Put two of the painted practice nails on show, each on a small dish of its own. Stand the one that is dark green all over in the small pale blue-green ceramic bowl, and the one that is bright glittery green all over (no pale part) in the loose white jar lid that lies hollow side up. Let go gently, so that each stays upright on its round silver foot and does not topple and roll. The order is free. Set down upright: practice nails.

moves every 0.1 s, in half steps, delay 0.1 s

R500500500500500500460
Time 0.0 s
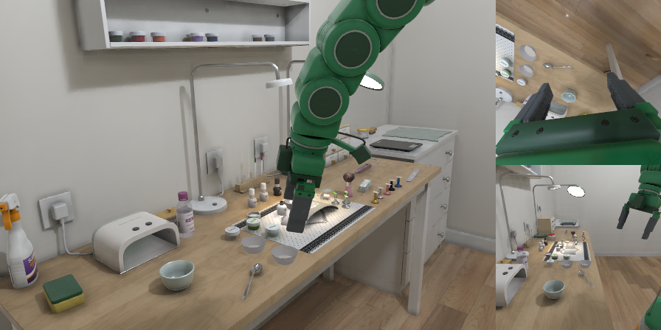C515 R518568414482597519495518402094e579457391

R507504512500498497460
R515508532499492496460
R525514554498486491473
R535520575500480487500
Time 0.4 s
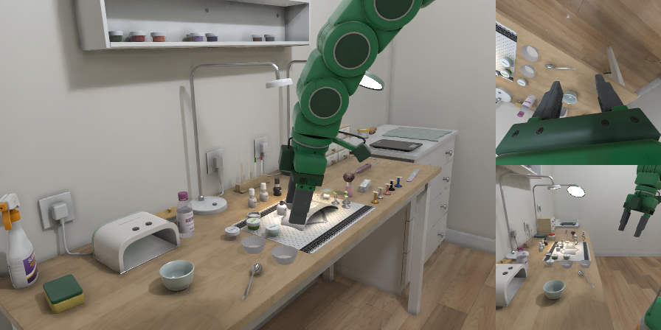C515 R521570420484597517501518402044e580457399

R540522588500474484500
R542522594501472482500
R541522593501470482500
R539520590503468482500
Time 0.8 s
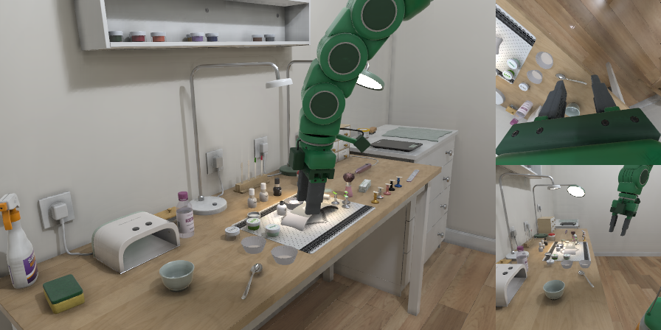C515 R530575440493599514524515404044e582460419

R539518587506468482500
R536516584506470482500
R532516582506470482500
R534516581509470482500
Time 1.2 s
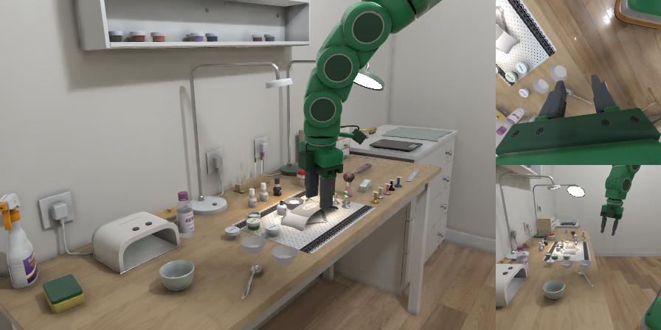C515 R539579458503599516548513413044e583465432

R535518579511468481500
R535516579511468481500
R531516577512468483500
R530514579513468484500
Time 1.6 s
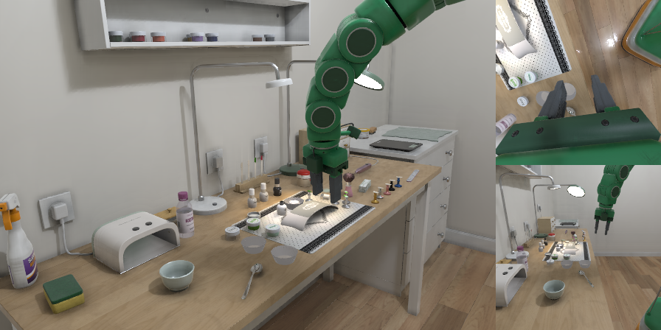C515 R546583475511596524569510428044e582469440

R530512579514470486500
R531512577514470486500e500518523
R531514577516468485500
R530516579517468486500
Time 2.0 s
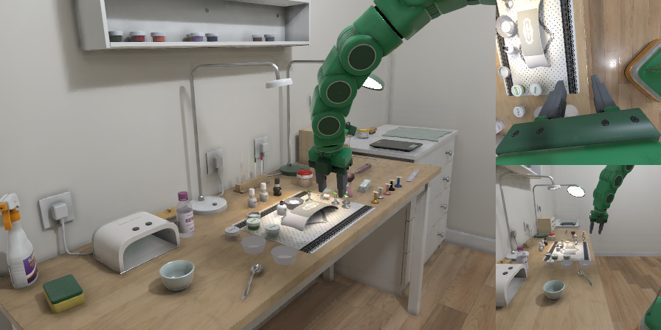C515 R554586492515592536584507447044e582473445

R528516580517468489500
R528514580518468491500
R528512583518468491500
R528510586519468492500
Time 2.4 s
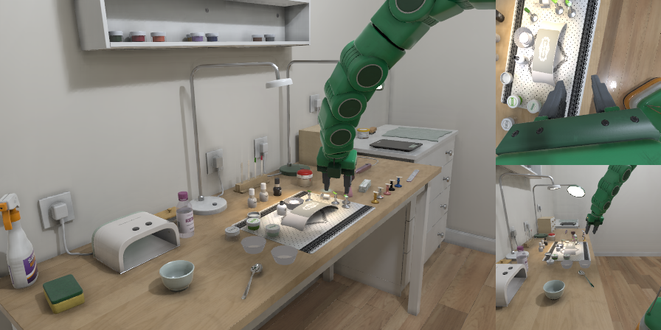C515 R561591510512586549595504469044e582478449

R525510582521470494500
R525512575519472495500e493530503
R524512568516476497500
R518508555512480498500
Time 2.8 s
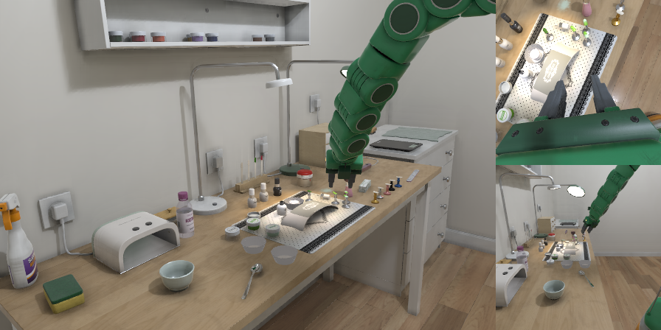C515 R567593526505579562599503489044e581484451

R512506544510484500500
R510506538510486500500
R510506538510486500500
R510506538507486499500
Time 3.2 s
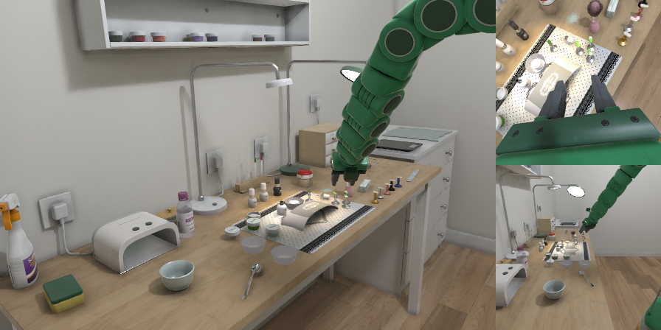C515 R570595536499574567600502499044e577492448

R510508538507486499500
R510508538508488501500
R513510536507488502500e502566483
R513510536506488501500
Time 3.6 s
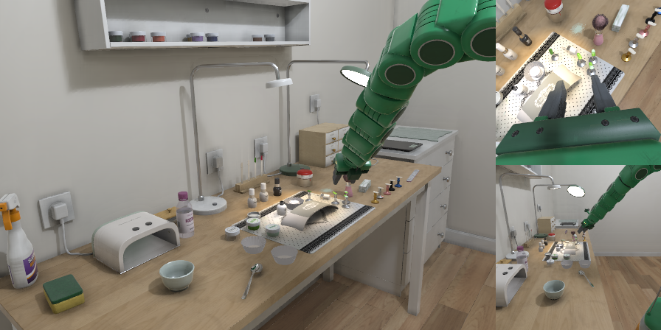C515 R573597544494571570600501508044e577504446

R511510540508488501500e515556503
R514510546508486501500e522548518
R514510553510484502500e530534537
R516508549510486502500e529524539
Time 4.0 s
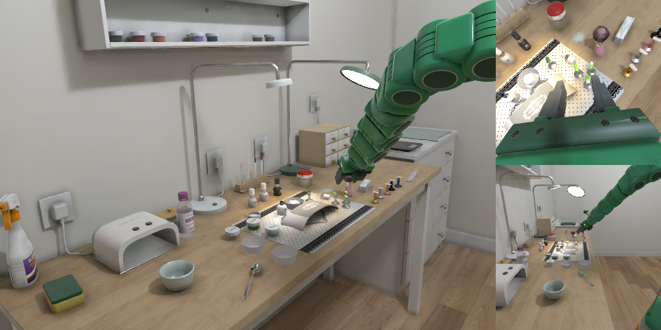C515 R577599554487567573598500517044e582512452

R514506537507490502500e524518530
R506502521e515512516
R501500507e505508503
Re502504499
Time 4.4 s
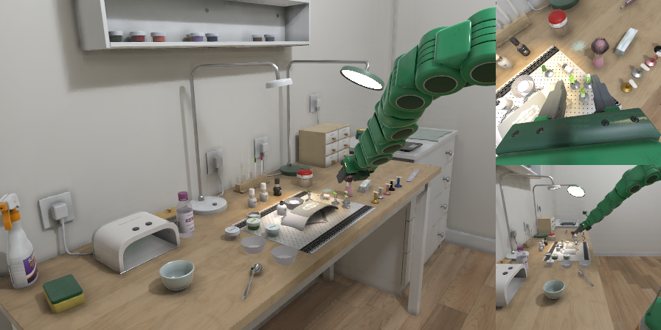C515 R579600560484565575598500521044e585514456

hold
hold
hold
R490516510500500500481
R481532521
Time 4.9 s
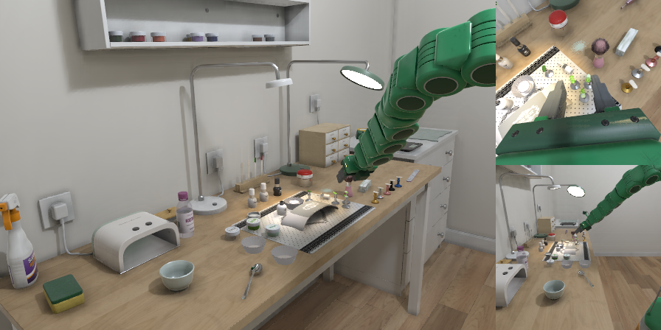C515 R579600560483564575598500522044e585515457

R473542527
R473542530
R477542529
R483534521
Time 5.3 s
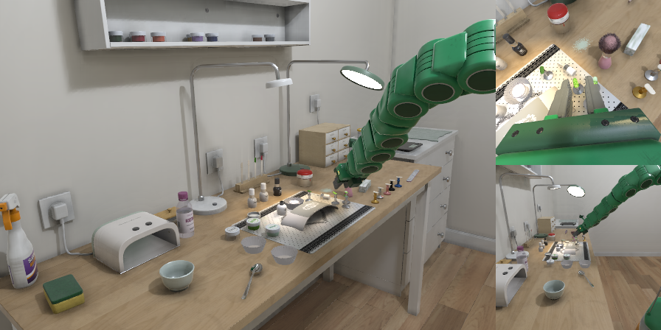C515 R573610566484565575598500521025e588522466

R494524518
R491520518
R491520515e502504534
R496520514e496498537
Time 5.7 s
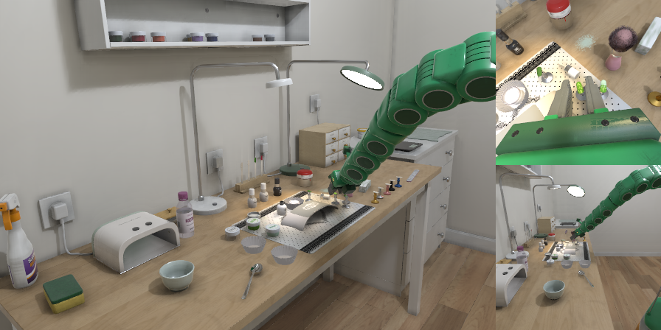C515 R571615570483565574598500522025e590525472

R499516508e497498525
Re499500508
hold
hold
